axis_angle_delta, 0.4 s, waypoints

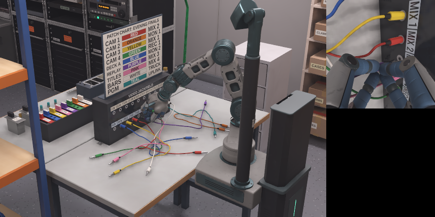R 585 -15 942, 57 -1 -82, 57 -72 40, 7, tips 0 -15 155, 9 0 153, 0 10 154, -15 0 155. Base. Camera -863 1605 2016, 58 -69 -43, -77 -64 0

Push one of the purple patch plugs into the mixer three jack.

position: 1.3 0.1 0.0; rotation: -0.11 -0.59 -0.80 0.6; gripper: 0.0; thumb: 0.0 1.1 -0.6; index: -1.3 0.0 -0.8; middle: 0.0 -1.3 -0.8; ring: 1.7 0.0 -1.0
base: 0.0 0.0 0.0
